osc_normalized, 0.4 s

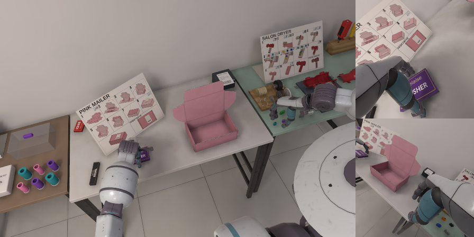R 568 -287 1062, -4 18 -98, 97 23 0, 41, tips 21 27 154, 30 89 155, 5 89 154. L 766 415 880, -1 7 -100, -100 5 1, 109, tips 21 7 153, 30 -123 154, 6 -122 154. Base. Camera -27 309 2029, 63 -12 -77, -31 -94 -11

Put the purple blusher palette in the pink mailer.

[0.000, 0.000, 0.000, 0.000, 0.000, 0.000, 0.31, 0.000, 0.000, 0.000, 0.000, 0.000, 0.000, 0.000, 0.000, 0.000, 0.000, 0.000, 0.000, 0.000, 0.000, 0.000, -0.63, 0.001, -0.039, 0.000, 0.000, 0.045, 0.000, -0.001, 0.045, -0.001, 0.000, 0.000, 0.000]
